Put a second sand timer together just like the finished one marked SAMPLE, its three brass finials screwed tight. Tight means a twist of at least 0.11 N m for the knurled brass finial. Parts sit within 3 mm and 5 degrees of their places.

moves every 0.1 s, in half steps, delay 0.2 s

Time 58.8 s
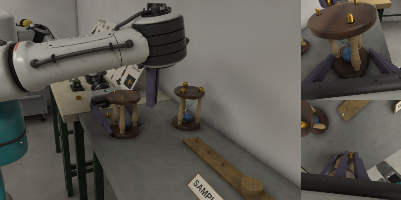C523 R505574441500600500480500402017e507513368 L487606450555550433422500437109e387543523

R457460554500422500500
R461478548500428500500
R476512533500450500500
R489538515502476500500
R496532504502492500500
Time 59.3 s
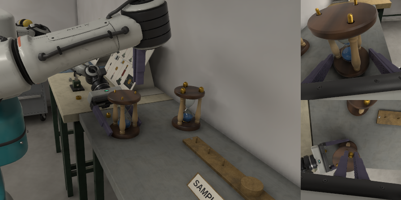C523 R494564455500600499548499412017e501510382 L487606450555550433422500437109e387542523

hold
hold
hold
R502508500e500496498
R502518498
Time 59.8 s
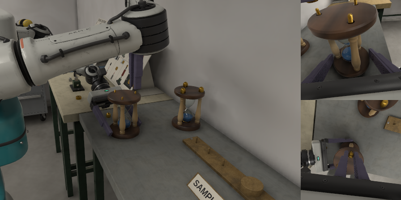C523 R493570456500600500554500416017e502513382 L487606450554550433422500437109e387543523

R502518498
R500516500
hold
R500504500500508500500
R500502500500548500500
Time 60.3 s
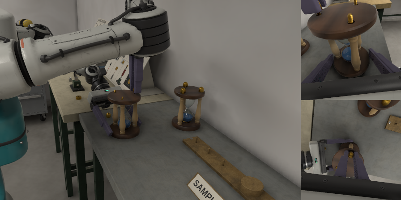C523 R494573456500600500554500416017e502514382 L487606450555550433422500437109e387542523

R500502500500594500500e498492500
R500502500500614500500
R500502500500616500500e496486502
R500502500500618500500
R500502500500618500500
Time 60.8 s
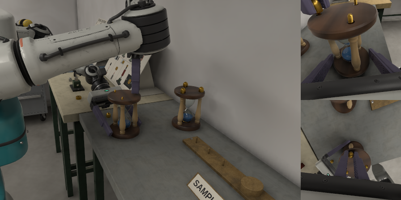C523 R494573456500600500477500403017e502512381 L487606450555550433422500437109e387542523

R500502500500618500500e496486500
R500500500500618500500
R500500500500616500500
R500500500500616500500e496484500
R500500500500618500500
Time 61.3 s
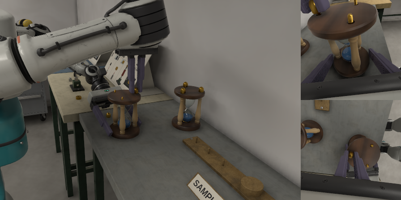C523 R494573456500600500403500478017e501509381 L487606450554550433422500437109e387542523

R500500500500618500500e492478500
R500500500500616500500
R500500500500616500500
R500500500500618500500e492482500
R500500500500618500500
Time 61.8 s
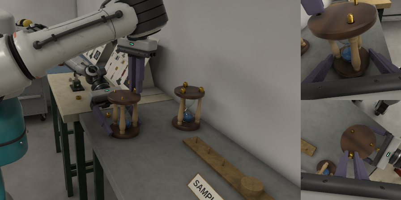C523 R494573456500600500436500577017e499504381 L487606450554550433422500437109e387542523

R498500500500618500500
R500500500500618500500e490478501
R500500500500616500500
R498500500500616500500
R500500500500618500500e486476503
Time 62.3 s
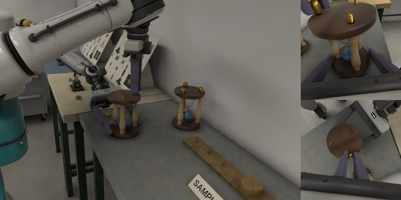C523 R494574456500600500541500591017e497498381 L487606450554550433422500437109e387542523

R500500500500610500500
R500500502500568500500
R500500502500524500500
hold
hold
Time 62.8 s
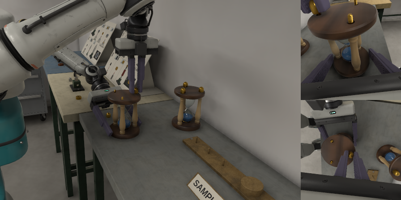C523 R494574456500600500592500539017e494494382 L487606450555550433422500437109e387542523

R500500500500500500510
L500500500500500500500
hold
hold
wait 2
R500500500500492500500
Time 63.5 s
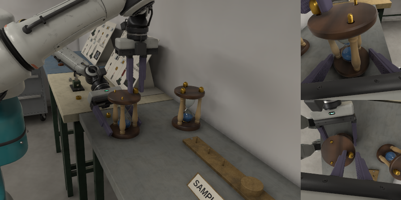C523 R494574456500600500592500539027e494494382 L487606450555550433422500437109e387542523

R500500500500450500500
R500500500500406500500e510516497
R500502500500386500500
R500500500500382500500e510518499
R500500500500382500500
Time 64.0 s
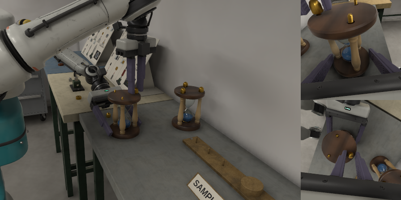C523 R494574456500600500555500583027e496498381 L487606450555550433422500437109e387542523

R500500500500382500500
R500500500500382500500e510520501
R500500500500382500500
R500500500500382500500e506516500
R500502500500382500500
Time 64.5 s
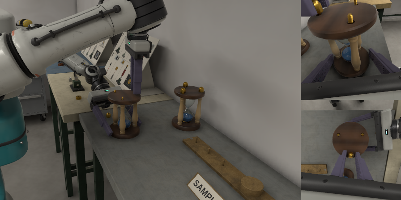C523 R494573456500600501449500586027e499503381 L487606450555550433422500437109e387542523

R500500500500382500500
R500500498500382498500e504510504
R500500500500382498500
R500500500500382500500
R500500500498382500500e504518504
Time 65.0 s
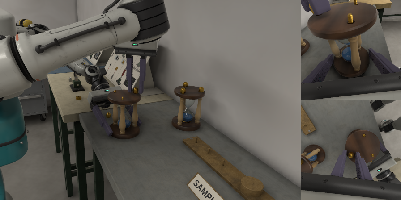C523 R494573456500600501400500492027e501507381 L487606450555550433422500437109e387542523

R500500500500382500500
R498500500500382500500e502508502
R502500500500382500500
R500500502500382500500
R500500500500382500500e502510500
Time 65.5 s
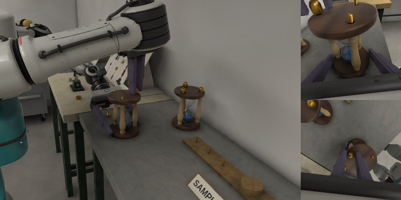C523 R494573456500600500463500407027e502511382 L487606450555550433422500437109e387542523

R500500500500382500500
R500500500500382500500
R500502500500382500500e502510500
R500500500502390500473
R500498500500432500500
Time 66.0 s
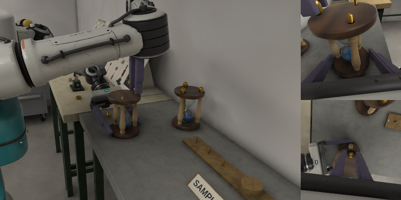C523 R494574456500600499567500426027e502515382 L487606450555550433422500437109e387542523

R500500500500476500500
hold
hold
hold
R500502500500508500500
R500502500500550500500e498490498
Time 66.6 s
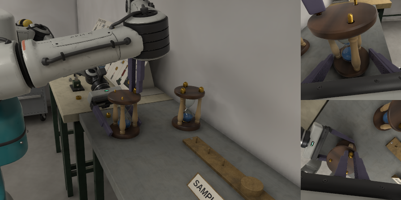C523 R494573456500600500587500450017e502516382 L487606450555550433422500437109e387542523

R500502500500594500500
R500502500500614500500
R500502500500618500500e498488500
R500502500500618500500
R500502500500618500500
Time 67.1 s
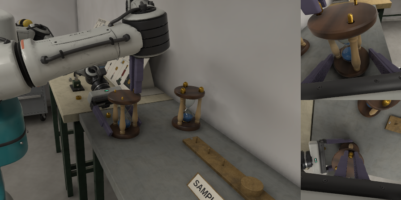C523 R494573456500600500534500406017e502513382 L487606450555550433422500437109e387542523

R500502500500618500500e498488498
R500502500500618500500
R500502500500618500500
R500502500500618500500e496484500
R500502500500618500500
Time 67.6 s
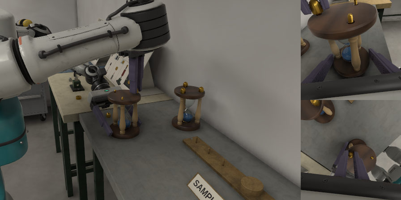C523 R494573456500600500431500428017e502511381 L487606450555550433422500437109e387542523

R500502500500618500500
R500502500500618500500e494484500
R500502500500618500500
R500502500500618500500
R500502500500618500500e492480502
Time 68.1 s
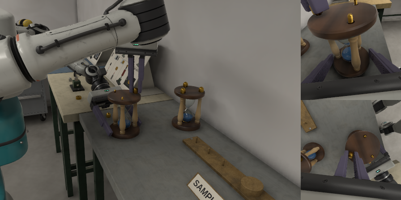C523 R494573456500600500405500531017e500506381 L487606450555550433422500437109e387542523

R500502500500618500500
R500502500500618500500
R500502500500618500500e490478503
R500502500500618500500
R500502500500618500500
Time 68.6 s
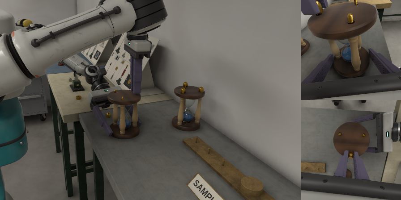C523 R494573456500600500486500599017e498501381 L487606450555550433422500437109e387542523

R500500500500618500500e488480503
R500500500500618500500
R500500500500610500510e486478503
R500500500500570500500
R500500500500526500500
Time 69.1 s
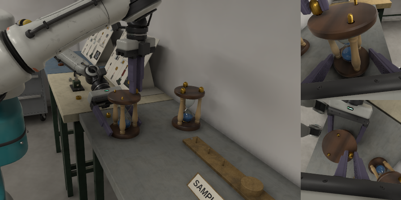C523 R494574456500600500582500557017e495495382 L487606450555550433422500437109e387542523

hold
hold
hold
hold
R500500500500450500500
R500500500500400500500e512518499
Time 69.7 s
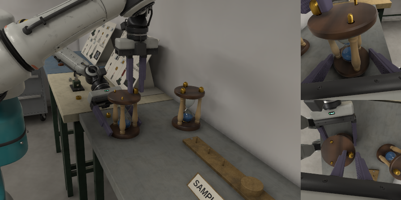C523 R494574456500600500592500539027e494495382 L487606450555550433422500437109e387542523

R500502500500384500500
R500500500500382500500
R500500500500382500500e510520499
R500500500500382500500
R500500500500382500500e508516500
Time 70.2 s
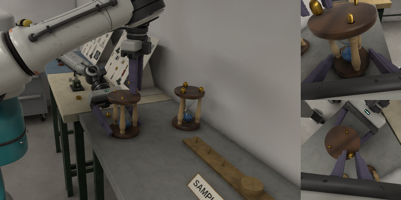C523 R494574456500600500514500599027e498500381 L487606450555550433422500437109e387542523

R500502500498382500500
R500500500500382500500
R500500500500382500500e506516500
R502500498500382500500
R500500500500382500500
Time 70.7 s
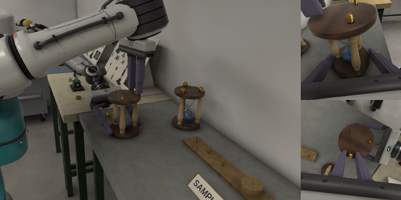C523 R494574456500600500417500556027e500505381 L487606450555550433422500437109e387542523

R500500500500382500500e504514500
R500500500500382498500
R500500502500382498500e502510502
R500502500500382500500
R498500500500382500500
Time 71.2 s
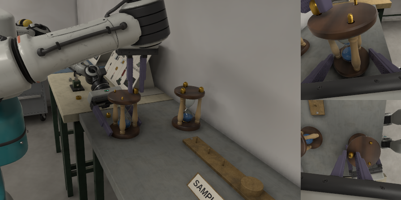C523 R494574456500600500413500450027e501510381 L487606450555550433422500437109e387542523

R500500500500382500500e502510502
R500500500500382500500
R500500500500382500500e502508500
R500500500500382500500
R500500500500380500500
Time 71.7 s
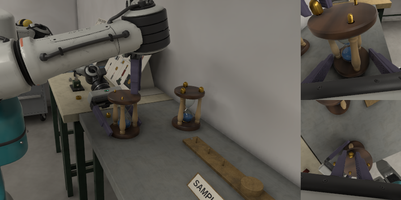C523 R494574456500600500507500400027e502513382 L487606450555550433422500437109e387542523

R500502500500382500500e502510498
R500500500500390500473
R500500500500432500500
R500500500500476500500
R500500500
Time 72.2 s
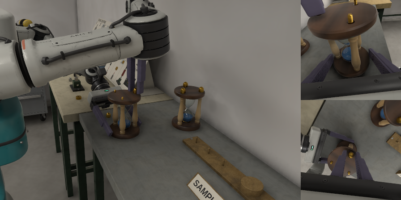C523 R494574456500600500586500448027e503516382 L487606450555550433422500437109e387542523

hold
hold
R500500500500508500500
R500500500500550500500e498490498
R500500500500594500500
R500500500500614500500
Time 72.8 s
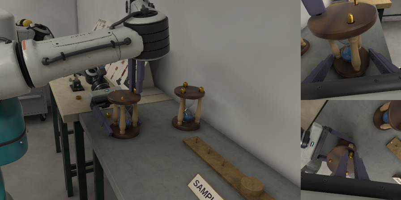C523 R494574456500600500583500444017e502515382 L487606450555550433422500437109e387542523

R500500500500616500500e498488498
R500500500500618500500
R500500500500618500500
R500500500500618498500e498488496
R500500500500618500500
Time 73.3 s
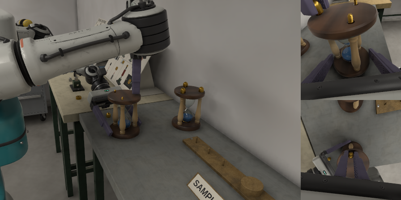C523 R494574456499600500490500400017e502513382 L487606450555550433422500437109e387542523

R500500500500618500500e496484500
R500500500500618500500
R500500500500618500500
R500500500500618500500e494482500
R500500500500618500500
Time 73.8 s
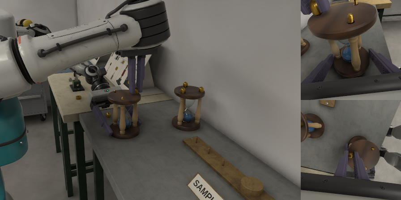C523 R494574456500600500406500465017e501509381 L487606450555550433422500437109e387542523

R500500500500618500500
R500500500500618500500e494482502
R500500500500618500500
R500500500500618500500
R500500500500618500500e490478501
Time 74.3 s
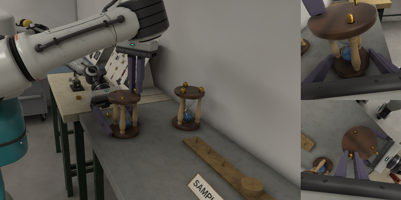C523 R494574456500600500427500568017e500504381 L487606450555550433422500437109e387542523

R500500500500618500500
R500500500500618500500
R500500500500618500500e490480501
R500500500500618500500
R500500500500618500500e486476503
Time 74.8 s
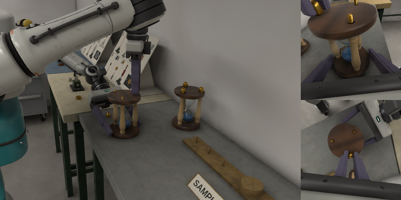C523 R494574456500600500529500596017e497499381 L487606450555550433422500437109e387542523

R500500500500610500510
R500500500500570500500
R500500500500526500500
hold
R500500500500500500500
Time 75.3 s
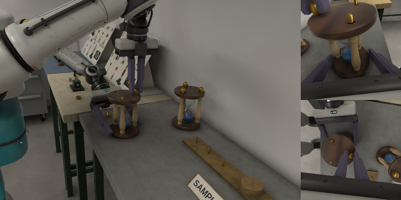C523 R494574456500600500592500539027e495495382 L487606450555550433422500437109e387542523

hold
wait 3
R500500500500450500500
R500500500500402500500e510516497
R500500500500384500500
R500500500500382500500
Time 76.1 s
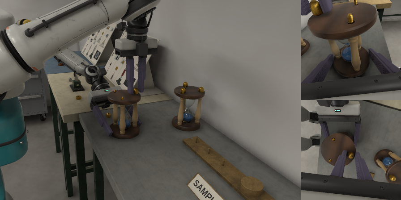C523 R494574456500600500572500569027e496497382 L487606450555550433422500437109e387542523

R500500500500382500500e510518499
R500500500500382500500
R500500500500382500500
R502502500500382500500e506516502
R502500500500382500500
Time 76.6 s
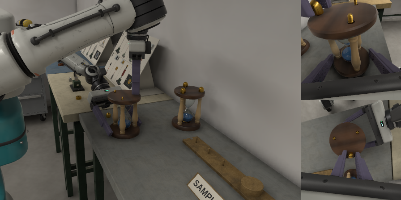C523 R494574456500600500470499595027e499503381 L487606450555550433422500437109e387542523

R498498500500382500500
R500500500500382500500e506518502
R500502500500382498500
R500500500500382498500e504512502
R498500500500382500500
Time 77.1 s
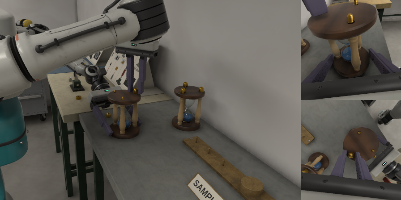C523 R494574456500600501401500515027e501508381 L487606450555550433422500437109e387542523

R500500500500382500500e502510504
R500502498500382500500
R500498500500380500500
R500500500500382500500e502510502
R500500500500382500500
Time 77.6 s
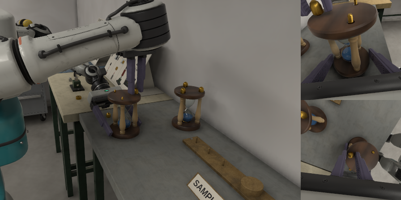C523 R494574456499600500444500417027e502512381 L487606450555550433422500437109e387542523

R500500500500382498500
R500500500500382500500e502510500
R500502500500382500500
R500500500500382500500e500504500
R500500500500390500473
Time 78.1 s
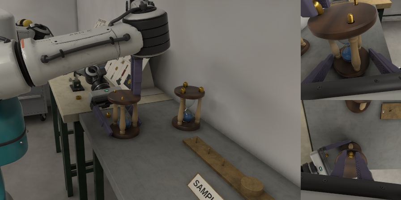C523 R494574456500600500549500413027e502515382 L487606450555550433422500437109e387542523

R500498502500430500500
hold
hold
hold
hold
